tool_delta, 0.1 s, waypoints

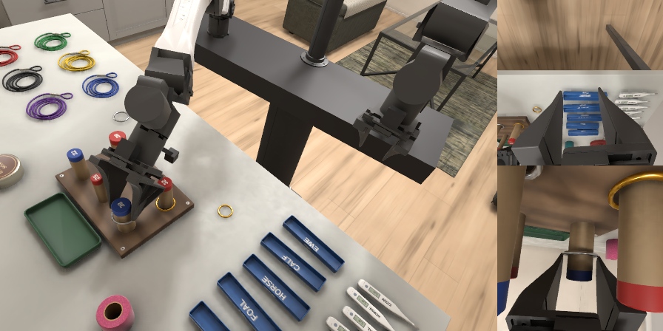R -151 509 314, -37 56 -74, 89 -1 -45, 45. L 312 411 436, -15 97 -18, 79 1 -61, 48. Camera 574, 11 75 65, 99 -14 0

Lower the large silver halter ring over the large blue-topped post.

R502500504500500500491 L500500500499499500500
